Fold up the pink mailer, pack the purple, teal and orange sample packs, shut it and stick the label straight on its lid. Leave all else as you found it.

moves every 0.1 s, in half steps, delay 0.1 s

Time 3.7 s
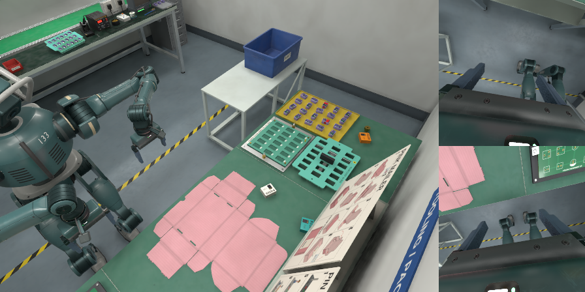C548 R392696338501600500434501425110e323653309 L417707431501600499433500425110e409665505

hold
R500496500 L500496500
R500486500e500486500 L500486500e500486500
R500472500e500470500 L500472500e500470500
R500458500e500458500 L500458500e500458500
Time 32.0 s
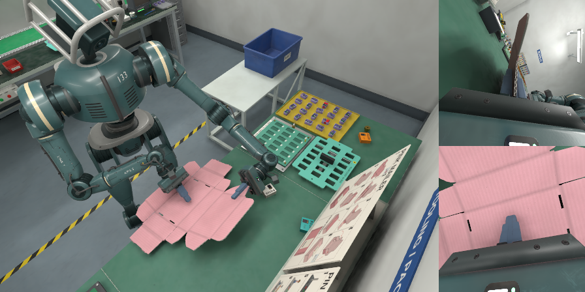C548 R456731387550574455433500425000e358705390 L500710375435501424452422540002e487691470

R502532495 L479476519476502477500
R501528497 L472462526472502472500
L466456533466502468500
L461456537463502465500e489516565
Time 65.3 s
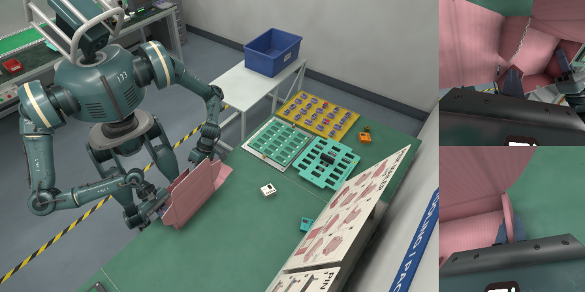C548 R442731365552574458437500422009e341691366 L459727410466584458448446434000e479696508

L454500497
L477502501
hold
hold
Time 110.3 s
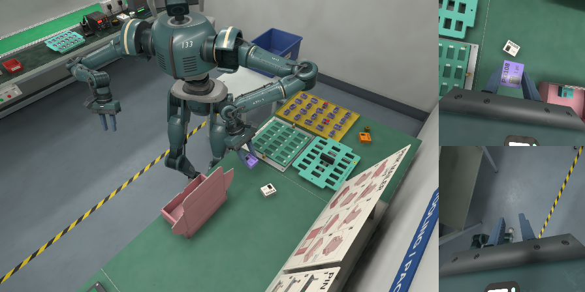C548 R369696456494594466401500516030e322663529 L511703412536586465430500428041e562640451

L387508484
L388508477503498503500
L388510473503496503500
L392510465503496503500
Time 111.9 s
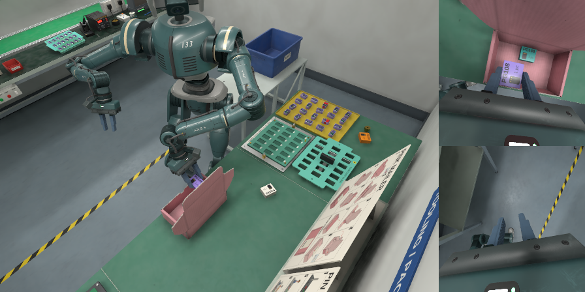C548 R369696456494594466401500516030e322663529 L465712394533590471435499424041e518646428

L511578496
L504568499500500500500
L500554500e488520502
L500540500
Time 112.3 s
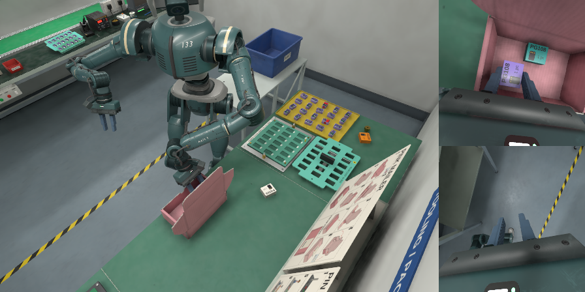C548 R369696456494594466401500516030e322663529 L467727393533590471435500424041e517654429

L498526501
hold
L500508500500500500509
hold
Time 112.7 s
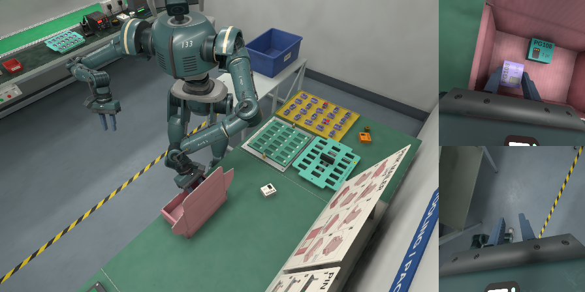C548 R369696456494594466401500516030e322663529 L467732393533590471435499424041e516656429

hold
hold
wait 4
L500498500
hold
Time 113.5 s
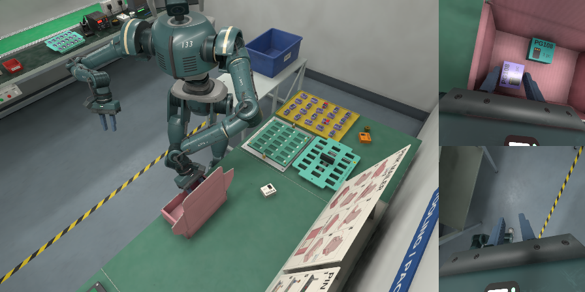C548 R369696456494594466401500516030e322663529 L467732393533590471435499424050e516657429

hold
hold
L493478505
L487456511
L484432513
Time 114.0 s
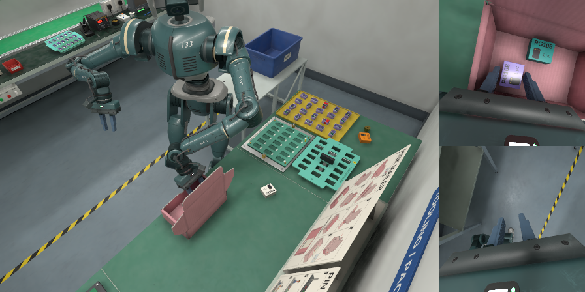C548 R369697456494594466401500516030e322663529 L466731393533590471435499424050e516656429

L484418513
L485400512e503450492
L492398514502500499522e506446493
L530428523502498499500
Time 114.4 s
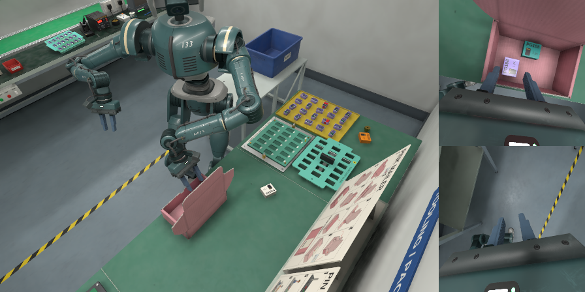C548 R369697456494594466401500516030e322663529 L463714396533590471435499424050e516649428

L573468534502494499500
L603496539500492500500
L611504543500494500500
L612506545502494499500
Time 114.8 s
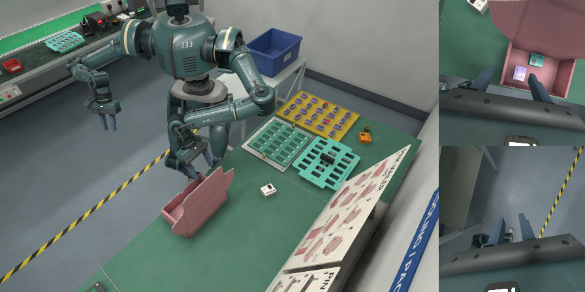C548 R369696456494594466401500515030e322663529 L475704402534590472437499422072e530643431

L609506543503492501500e600490553
L611506543501492502500
L611506543500492500500
L612508545502492499500
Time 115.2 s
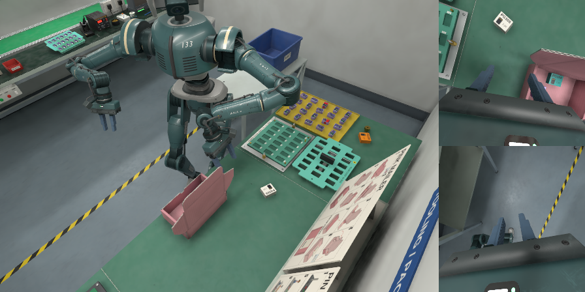C548 R369696456494594466401500515030e322662529 L498705412534590474441499419072e552642442

L611506543502492499500
L610506541500492500500
L611506543501492502500
L611506543503492501500
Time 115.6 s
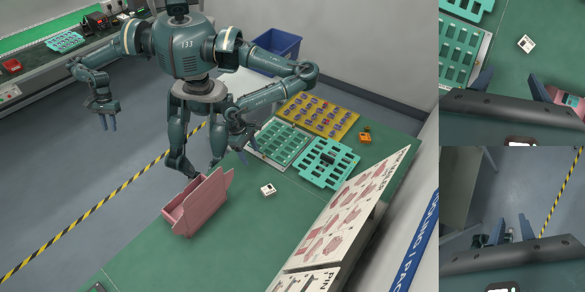C548 R369697456494594466401500515030e322663529 L524707422535590476446499416072e574640468

L611504543502492499500
L611506543500492500500e540484624
L611506543500492500500e528488627
L611506543501492502500
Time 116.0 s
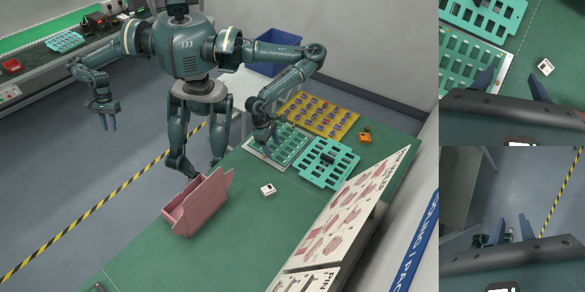C548 R369697456494594466401500516030e322663529 L545708430536591479450499413072e581637488

L610506541501490502500
L610506541500490500500
L610506541500492500500
L613508542500492500500e487486576
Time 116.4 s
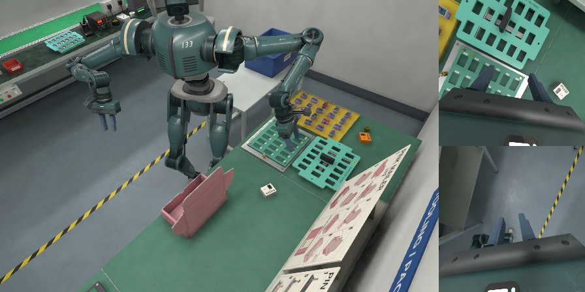C548 R369696456494594466401500516030e322663529 L568709439536591481456499410072e582634512

L612508540501490502500e486494563
L612508540501490502500e487494548
L610508541500490500500e488494541
L610506541500490500500e490494530
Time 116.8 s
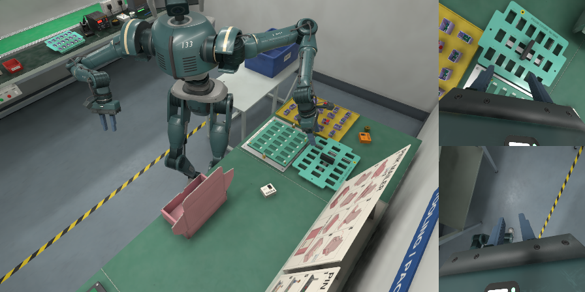C548 R369697456494594466401500516030e322663529 L592711448536592484462499408072e579632526

L610508539501488502500e494500517
L611508538503488501500e497504510
L611508538502488499500
L611508538500488500500
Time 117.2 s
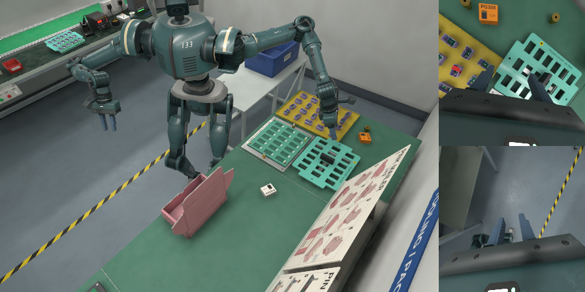C548 R369696456494594466401500516030e322663529 L615713457537592487469499405072e577632530

L611510538500488500500
L611510538500486500500
L604510535501486502500
L566504521
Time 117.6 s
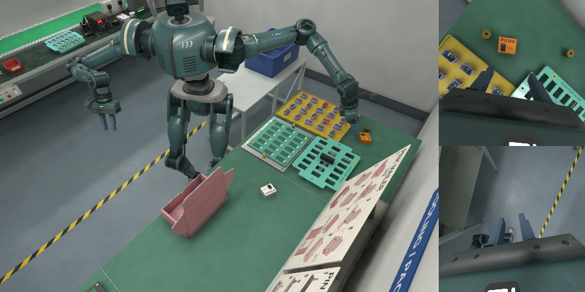C548 R369696456494594466401500515030e322663529 L638715465537593491478499402072e579634527

hold
L500498500501500497500
hold
L500502500
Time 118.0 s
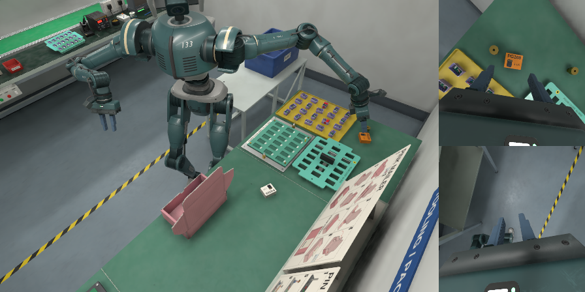C548 R369697456494594466401500516030e322663529 L647715468537593492482499402072e580636524

L502506499500498500497
L507528491500490500500
L512554482500484500497
L519564482500488500497e508538450
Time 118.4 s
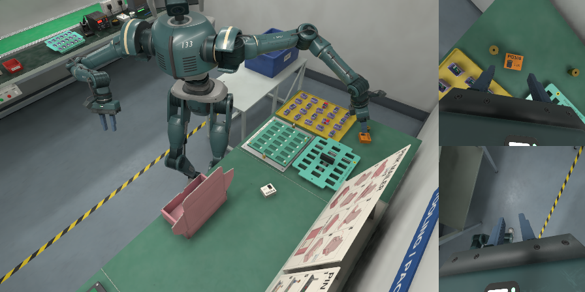C548 R369696456494594466401500516030e322663529 L647718468537593494485500401069e580637522

L521560492500494500497
L521548498500498500497
L516536498
L508520499
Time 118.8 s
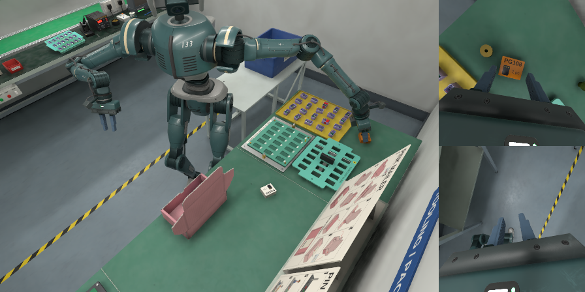C548 R369696456494594466401500515030e322662529 L651730466537593496491500400063e581644512

hold
L500500500
L500500500500500500497
hold
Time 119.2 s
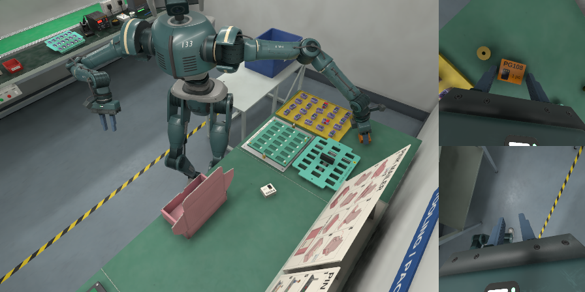C548 R369697456494594466401500516030e322662529 L652733465537593496490500400063e581646510

L500500500500500500497
hold
L500500500500500500497
hold
